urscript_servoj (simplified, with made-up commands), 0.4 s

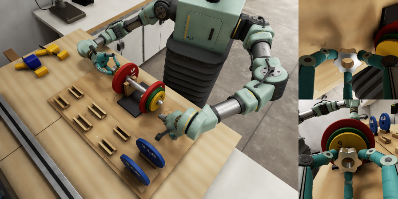R joints 1 54 10 98 -66 89 -147, 414 -310 104, 26 96 0, 69 -19 -70, 45, tips 0 -32 145, 26 15 145, -25 15 145. L joints 99 16 -108 61 -76 101 -82, 540 42 70, -36 -35 -87, 8 -94 34, 45, tips 0 30 146, 28 -16 146, -25 -16 146. Torso joints 478. Base. Camera 910 119 738, -53 -26 -81, -45 89 1
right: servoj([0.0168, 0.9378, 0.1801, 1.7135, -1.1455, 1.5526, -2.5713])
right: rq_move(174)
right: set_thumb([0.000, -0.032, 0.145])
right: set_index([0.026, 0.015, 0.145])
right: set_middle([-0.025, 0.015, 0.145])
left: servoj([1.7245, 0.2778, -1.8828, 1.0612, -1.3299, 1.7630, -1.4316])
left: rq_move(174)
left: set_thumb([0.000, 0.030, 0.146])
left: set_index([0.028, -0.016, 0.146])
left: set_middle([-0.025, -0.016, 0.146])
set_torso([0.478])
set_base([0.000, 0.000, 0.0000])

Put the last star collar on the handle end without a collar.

right: servoj([0.0157, 0.9381, 0.1813, 1.7144, -1.1446, 1.5524, -2.5711])
right: rq_move(201)
right: set_thumb([0.000, -0.006, 0.134])
right: set_index([-0.004, -0.004, 0.127])
right: set_middle([0.004, -0.004, 0.128])
left: servoj([1.5911, 0.3580, -1.7736, 0.9719, -1.1204, 1.8403, -1.3307])
left: rq_move(201)
left: set_thumb([0.000, 0.002, 0.133])
left: set_index([-0.006, 0.005, 0.127])
left: set_middle([0.007, 0.003, 0.127])
set_base([0.000, 0.000, -0.0002])
